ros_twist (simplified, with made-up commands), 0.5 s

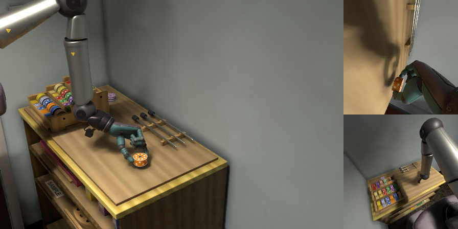R 479 -272 42, -4 -81 -58, 100 0 -7, 26, tips 15 17 124, 15 73 125, 6 44 69, -10 40 61, -21 40 56. Base. Camera -114 -1224 784, 54 70 -46, 79 -61 0

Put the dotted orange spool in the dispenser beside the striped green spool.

twist: {linear: {x: 0.026, y: 0.160, z: 0.067}, angular: {x: 0.49, y: -0.01, z: 0.00}}
gripper: {position: 0.012}
thumb: {thumb_x: -0.002, thumb_y: 0.002, thumb_z: 0.000}
index: {index_x: 0.000, index_y: 0.000, index_z: 0.000}
middle: {middle_x: 0.000, middle_y: 0.002, middle_z: -0.006}
ring: {ring_x: -0.002, ring_y: 0.003, ring_z: -0.004}
little: {little_x: 0.000, little_y: 0.002, little_z: -0.002}
cmd_vel: {linear: {x: 0.000, y: 0.000}, angular: {z: 0.000}}
